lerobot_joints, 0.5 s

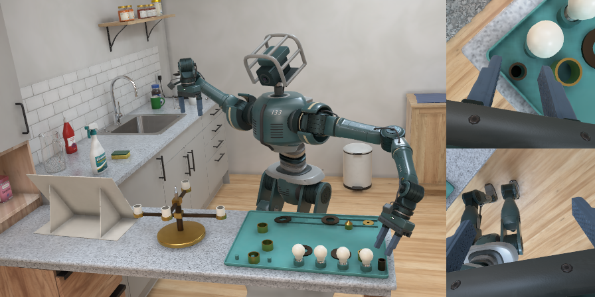R joints 154 55 -115 108 -48 107 -128, 330 -262 437, 0 0 -100, 0 -100 0, 110. L joints 109 100 -126 65 -54 59 -71, 339 673 84, 46 -21 -86, -41 -91 1, 43. Torso joints 426. Base. Camera 1594 1310 920, -64 -70 -32, -72 69 -9
{"right_j1.pos": 153.5, "right_j2.pos": 55.3, "right_j3.pos": -114.7, "right_j4.pos": 108.1, "right_j5.pos": -48.3, "right_j6.pos": 107.4, "right_j7.pos": -128.4, "right_grip.pos": 100, "left_j1.pos": 108.5, "left_j2.pos": 99.8, "left_j3.pos": -126.3, "left_j4.pos": 64.9, "left_j5.pos": -54.5, "left_j6.pos": 59.4, "left_j7.pos": -71.4, "left_grip.pos": 39, "t1.pos": 426.1, "forward.pos": 0.0, "left.pos": 0.0, "turn_left.pos": 0.0}

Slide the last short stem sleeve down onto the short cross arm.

{"right_j1.pos": 153.5, "right_j2.pos": 55.2, "right_j3.pos": -114.7, "right_j4.pos": 108.1, "right_j5.pos": -48.3, "right_j6.pos": 107.4, "right_j7.pos": -128.4, "right_grip.pos": 100, "left_j1.pos": 99.0, "left_j2.pos": 97.0, "left_j3.pos": -130.1, "left_j4.pos": 66.0, "left_j5.pos": -44.0, "left_j6.pos": 46.1, "left_j7.pos": -70.7, "left_grip.pos": 39, "t1.pos": 425.8, "forward.pos": 0.0, "left.pos": 0.0, "turn_left.pos": 0.0}
